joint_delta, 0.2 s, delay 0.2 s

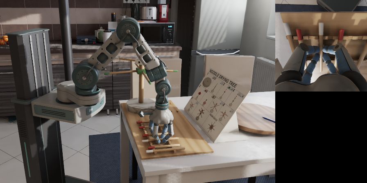R joints 28 -49 36 120 0 24 -57, 505 37 786, 0 0 -100, 22 98 0, 18, tips 0 -18 156, 18 0 157, 0 18 157, -18 0 157. Torso joints 582. Base. Camera 816 -1087 1439, -34 88 -34, 93 36 1

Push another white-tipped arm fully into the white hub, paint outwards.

R500495449510500541490485t500506497i489500495m500490495r510500495 B500500500
